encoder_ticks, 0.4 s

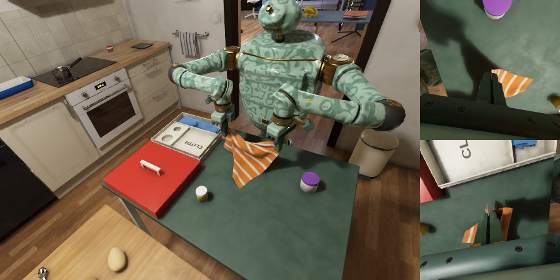R joints 101 29 -87 110 -125 112 134, 443 -87 120, 2 1 -100, -100 0 -2, 3. L joints 95 39 -77 114 134 -125 12, 443 147 132, 0 -1 -100, 96 -28 0, 2. Torso joints 284. Base. Camera 1042 295 681, -61 -47 -64, -54 83 -10
3202,2381,1053,3302,629,3324,3576,3,3128,2489,1170,3345,3576,631,2188,2,284,0,0,2048

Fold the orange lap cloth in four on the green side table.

3132,2357,1037,3396,568,3299,3706,5,3020,2559,1168,3472,3472,676,2156,3,284,0,0,2048
